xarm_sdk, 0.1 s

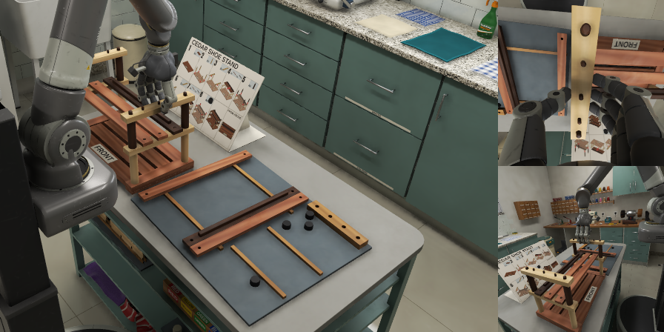R 481 221 294, 1 5 -100, 0 100 5, 32, tips 0 -29 175, 30 27 178, 0 27 178, -30 26 178. Base. Camera -329 -988 1131, 57 57 -59, 74 -67 8
arm.set_servo_cartesian([481.4, 221.4, 293.8, 177.3, 0.7, -179.9])
arm.set_gripper_position(179)
arm.move_thumb(0.0, -28.7, 175.5)
arm.move_index(30.3, 26.7, 178.1)
arm.move_middle(0.0, 26.7, 177.9)
arm.move_ring(-30.3, 26.5, 178.2)
base.move(0.0, 0.0, 0.0)

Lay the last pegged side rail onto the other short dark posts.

arm.set_servo_cartesian([481.4, 221.3, 293.3, 177.3, 0.7, -179.9])
arm.set_gripper_position(211)
arm.move_thumb(0.0, -31.5, 175.5)
arm.move_index(30.3, 30.7, 178.1)
arm.move_middle(0.0, 30.6, 178.0)
arm.move_ring(-30.3, 30.5, 178.2)
